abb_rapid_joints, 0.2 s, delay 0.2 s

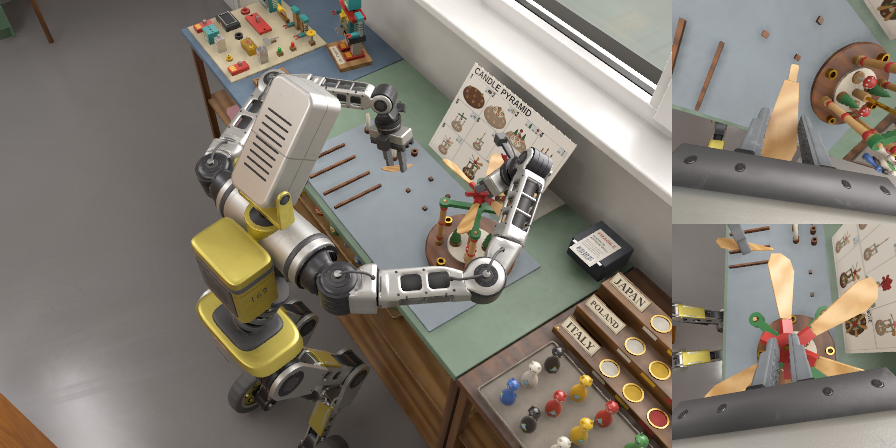R joints 93 45 -74 70 117 -91 -59, 535 -209 285, 2 58 -82, 100 -4 0, 13. L joints 99 26 -92 84 105 -79 67, 490 42 202, 0 -27 -96, 15 -95 26, 36. Torso joints 355. Base. Camera -423 -808 1508, 39 49 -78, 75 -66 -4
T_ROB_R: MoveAbsJ [93.2,45.4,-73.6,69.5,116.7,-90.8,-58.7], vmax, fine, tool0;
T_ROB_R: g_MoveTo 13.5;
T_ROB_L: MoveAbsJ [98.5,25.7,-92.2,84.5,105.5,-79.0,67.0], vmax, fine, tool0;
T_ROB_L: g_MoveTo 35.8;
Set_torso [355.4];
Set_base [0.0,0.0,0.0];

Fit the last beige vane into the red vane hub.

T_ROB_R: MoveAbsJ [93.1,45.3,-73.7,69.3,116.6,-90.9,-58.8], vmax, fine, tool0;
T_ROB_L: MoveAbsJ [98.1,17.5,-87.3,75.3,113.5,-82.3,51.8], vmax, fine, tool0;
T_ROB_L: g_MoveTo 25.9;
Set_torso [354.0];
